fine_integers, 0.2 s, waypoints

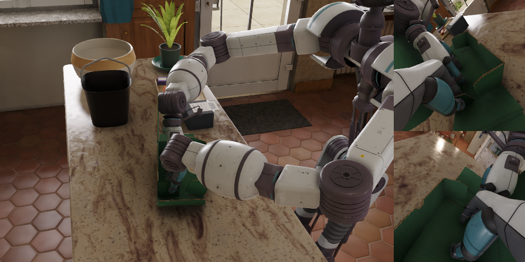R 646 -42 24, -1 0 -100, 25 97 0, 37, tips 21 19 153, 21 98 154, 9 55 93. L 692 47 46, 14 -2 -99, 19 98 0, 0, tips 21 -49 153, 26 -66 154, 9 -55 79. Base. Camera 947 1042 938, -27 -79 -55, -95 30 3
64626,-4219,2402,-3942,-31083,-16,3666,2110,1919,15281,2117,9797,15443,872,5453,9267,69197,4727,4578,2884,29831,-156,0,2093,-4929,15295,2592,-6601,15442,873,-5476,7902,0,0,0

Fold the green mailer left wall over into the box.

64501,-5885,6228,-3901,-31128,38,3544,2048,1979,15281,2219,9638,15442,870,5450,9275,69303,4804,3683,2955,29862,-82,0,2347,-7081,14513,2860,-4651,14601,874,-5484,7900,4,1,-3
